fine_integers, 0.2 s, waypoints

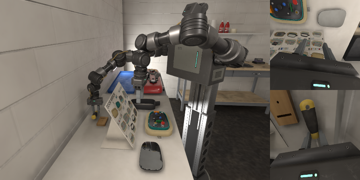R 633 -398 29, 0 0 -100, 83 -56 0, 26. L 530 41 282, 1 0 -100, 77 64 1, 55. Base. Camera 987 677 625, -52 -78 -35, -83 55 0
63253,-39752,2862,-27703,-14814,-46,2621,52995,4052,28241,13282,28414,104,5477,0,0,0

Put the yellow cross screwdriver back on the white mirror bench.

63292,-39717,2757,-27697,-14811,-49,30,53027,4059,28226,13275,28422,89,5477,-16,0,-3
